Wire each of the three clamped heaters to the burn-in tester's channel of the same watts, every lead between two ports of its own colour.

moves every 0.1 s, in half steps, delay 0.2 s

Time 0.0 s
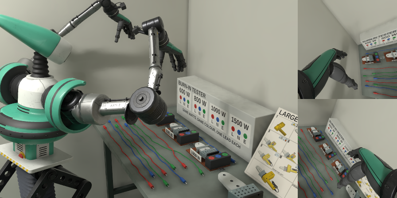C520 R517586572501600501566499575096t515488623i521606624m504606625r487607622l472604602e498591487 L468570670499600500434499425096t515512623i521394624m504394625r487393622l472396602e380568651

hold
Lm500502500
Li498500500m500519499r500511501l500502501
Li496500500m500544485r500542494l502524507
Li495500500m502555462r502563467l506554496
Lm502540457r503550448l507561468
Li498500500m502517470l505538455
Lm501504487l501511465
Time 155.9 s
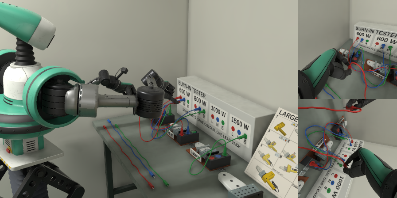C520 R529636622576564510478512597001t513535625i516559626m507544568r490541560l478541554e501596511 L483646648556582487472504404002t513466624i516443626m507456568r490459561l479460555e370640622

B532490520
B527491518
B523493515
B517495511
B510497506
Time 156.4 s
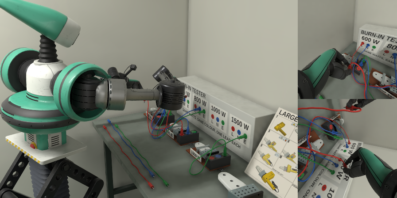C520 R538636641575564515470512595001t513535625i516559626m507544568r490541560l478541554e518596527 L491646664557582491480504402002t513466624i516443626m507456568r490459561l479460555e379640629

B504498502
hold
hold
hold
hold
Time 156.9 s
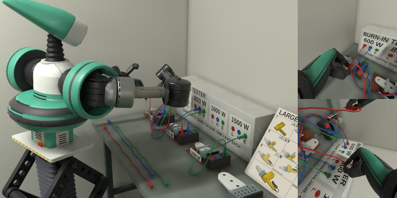C520 R540636647575564517468512594001t513535625i516559626m507544568r490541560l478541554e523596533 L492646668557582493482504402002t513466624i516443626m507456568r490459561l479460555e382640631

hold
R483522513500496500500 L518508503498498496500
R472546524498490499500 L534522505494496491500
R493564537497486500500 L536552504491494489500
R529564541497488500500 L529574504491494489500
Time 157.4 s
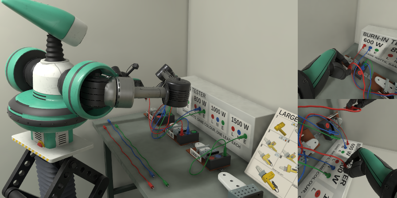C520 R540636647575564517468512594001t513535625i516559626m507544568r490541560l478541554e523597533 L493646668557582493482504402002t513466624i516443626m507456568r490459561l479460555e383640631

R547554534498492499500 L520576500496496492500
R544536525500496500500 L514560498
R528516513 L505532496
hold
Lt502493498
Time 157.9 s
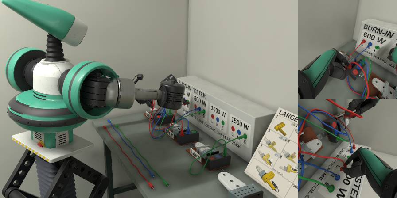C520 R543651656573565522460515591001t513535625i516559626m507544568r490541560l478541554e518602541 L501661668564576491486499401002t513466624i516443626m507456568r490459561l479460555e386644625

L499498502
hold
R502510504500502500500 L514500501497498500500
R503526510500506503500 L535504496496498502500
R508532513499508504500 L546512494496498502500
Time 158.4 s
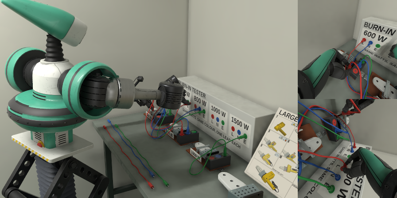C520 R546652657573565522460514590001t513535625i516559626m507544568r490541560l478541554e518602542 L501663668564576491486500401002t513466624i516443626m507456568r490459561l479460555e386644624

R517524515 L539520494496500502500
R515512511500502500500 L522518496
R506502505 L508508499
Le501496506
hold
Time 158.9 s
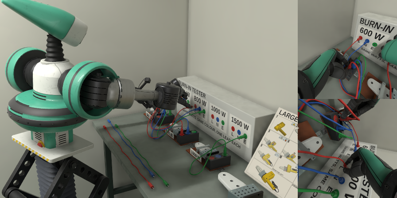C520 R548658660572567519463514592001t513535625i516559626m507544568r490541560l478541554e514604547 L509666667563577489487496401002t513466624i516443626m507456568r490459561l479460555e395643623

hold
R500500500
R502500501
R505502504 L498504499
R506502505 L500508497
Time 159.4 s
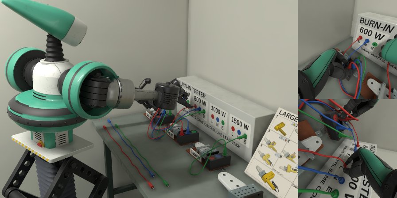C520 R549658660572566519463513592001t513535625i516559626m507544568r490541560l478541554e514604547 L510667667563577489487496401002t513466624i516443626m507456568r490459561l479460555e395642624

R511500505 L500514497
R514498505 L500512497
L498508499
hold
hold
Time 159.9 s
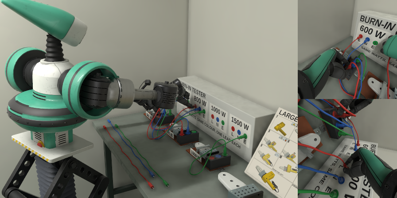C520 R551658661572566519463513592001t514535625i516559626m507544568r490541560l478541554e513604549 L510669667563577489487496401001t514466624i516443626m507456568r490459561l479460555e394643623

hold
R507500500497498500500t500508498i501493498 L502506501502502501500t501491498i501509497
R510498500496496499500t501512496i502489496m500500499 L502510501504504501500t501485496i502515495m500500499r500500499
R512498501494496498500t501517494i503483494m500500498r500501498l500500499 L502512501506506499500t503477492i504522491m500500498r500499498l500499499
R510500503494496498500t501520492i503481492m500500497l500501498 L500512500t503474490i505525489m500500497r500499497l500499498
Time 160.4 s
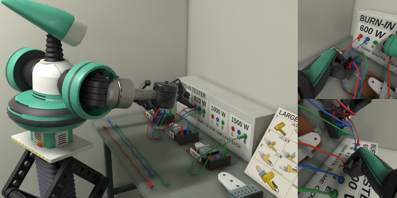C520 R551658661572567519462514592001t514536625i516559626m507544568r490541560l478541554e512604549 L509670667563577489486497401001t514466624i516443626m507456568r490459561l479460555e394643623

R510500503t502522491i504479491m500500497r500501497 L500510500502502501500m500500497
Rt502524490i504477490l500501498 Lm500500497r500499498l500499498
Rm500501498 Lm500499498r500499498l500499498
Rt503521491i496477489r499501499
Rt505521492 L500508500500500500500
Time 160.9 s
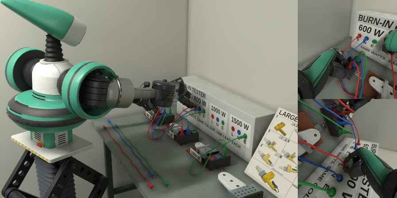C520 R553657661572566519461517590000t513539623i523558626m507544564r490542557l478542552e511603551 L509671667563577489483500401000t514465624i516443626m507456564r490457557l478459552e393643623

hold
Rt508522491i504477490
Rt507524490 Lt503474489i505526488m500500499
R510500503497496498500t509534483i507468482 L502512501502504501500t504464482i507535480
R515500503492492497500t508535482i507466481 L502518501507510500500t505463481i508537479
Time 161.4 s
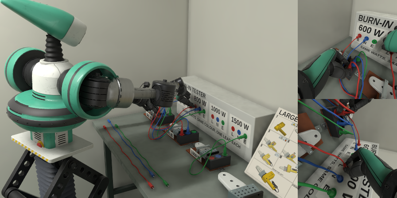C520 R552658661572567519460517590000t512538624i516558625m507545563r489543556l478542551e511603551 L509671667563577490483500401000t514465624i516443626m507455563r490457556l478458551e393643623

R521500505488490496500t508535481 L499522502510512500500i508537478
R523510502485490497500t506526486i506472484 L499526502510512500500
R523510502490492497500t506520490i505477488 L500528503507510500500
R523510499t503499501i500498500m499499511r501497509l501497508 L502528501
R522510496m499499510r501497508l501497507 L502528501
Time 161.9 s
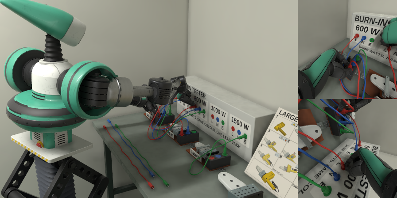C520 R554656663573566520455524586000t512546621i517553624m507545563r489543556l478542551e509602555 L509672667564576489476506403000t515464624i516444626m507455563r490457556l478458551e391643624

Rt502493503i500504501m500499509r500498508l501498506
Rt502500501i501495498m500500502r500500502 L504526501t500465481
Rm500500499l500500499
Rr500500498 Lt499468484i507534481
R514514495508512503500t501497501i500495498r500500499 L512508497490490503500t501491497i502511495m500500502r500501502l500501501
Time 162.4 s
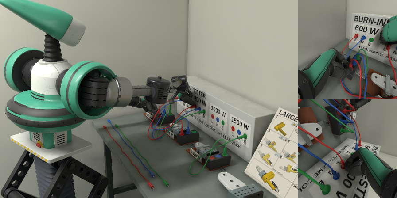C520 R555656663573566520453525585000t515547622i516557625m506543574r490540565l479539559e507602557 L509673667564576489474509404000t517463624i516444626m507455563r490457556l478458551e390643624

R508514493521524508500t500491502i499500500m500500501r500500501l500500501e528500468 L512496497478476506500t502508503i499494501m500503504r500502504l500500503
R504514491521522508500t501485502i499505500m500500502 L514492495479476505500t502514503i498490501m499500505r500501503l500501504
Rt501485502i499507500r500500502 L511494495489488502500t503514503i499490501m500502505r500501506l501503504
Rt501486502i499507500l501500501 L508496496497496500500t504513502i499493500m500500507l501502505
Rt500494501 L502498501m500500505r500501505
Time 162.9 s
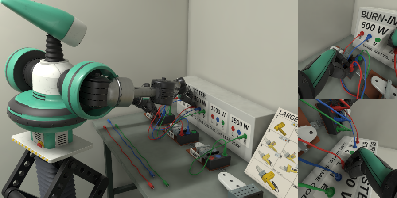C520 R555656663573566519462515591000t514541622i516558625m506544573r490540565l478539559e511602552 L508673667563577489486498401000t512460622i516443625m507457566r490459559l478459554e393644622

Rt500499500i499504501 L503494500501500508500t500501500r500500502e507486515
R503504500500500500500t500501500 L506492499506502519500t500498500m499500502r500500502l500500501e514470528
R497508498504498491500 L508488499508502526500l500500501e527466527
R488512496508494479500 L507488498507500528500m500500501e534470518
R478516494511492471500 L505492496505500521500
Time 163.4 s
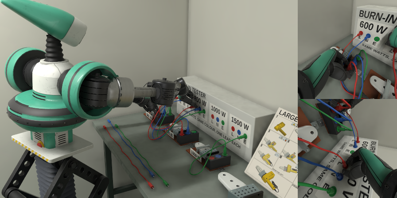C520 R555657662572566519463514592009t515530624i515563625m506544574r490540566l479539559e512602551 L510672666558581490487497401010t515471624i515436625m506456573r490459565l479461559e396641624

R474510496512490469500i500499500
R481506496509492477500
L498500499499500502500
Ri500499500
R500500500
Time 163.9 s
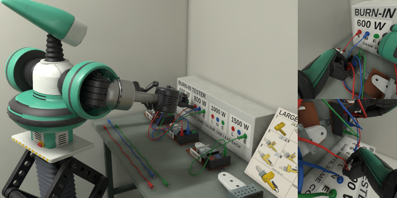C520 R551659661583547529460514591009t515530624i515564625m506544574r490540566l479539559e514608545 L510671666546589493487500401008t516470624i515436625m506457574r490459566l478461559e401637627

Rt500501500i500499500 Lt499499500i500501500
Rt500505500i501495500 L500498500t499495500i500505500
R501498498 L503498500
R503498500t500505500i500495500 Lt500495500i501505500
Rt500499500i500495500 Li501505500
Rt501509497i502490497m500500499r500500499 Lt502490497i502511497m500500499r500500499
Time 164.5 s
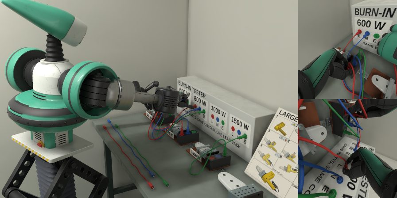C520 R551659661584547529460514591004t515533624i516560626m506544574r490540566l479539559e514608545 L510671666545589493487499401003t515466624i515440626m506457574r490459566l478461559e401637627

Rt503525490i505477489m500500497r500500497l500500498 Lt503475490i504524489m500500497r500500497l501500498
R504498501498498499500t505538481i507466480 L498504499501502498500t505463480i507535479
R510496500494496498500t505538480i508466479m500500497r500500497l501500497 L497508498503506500500t506463479i507535478m500500497r500500497l501500497
R517494500492496497500t505538480i508466479m500500497r500500497 L497512498504508501500t506462480i506537478m500500497r500500497
R523496502492496497500m500500497r500500497l501501497 L498518499504508501500m500500497l501500497
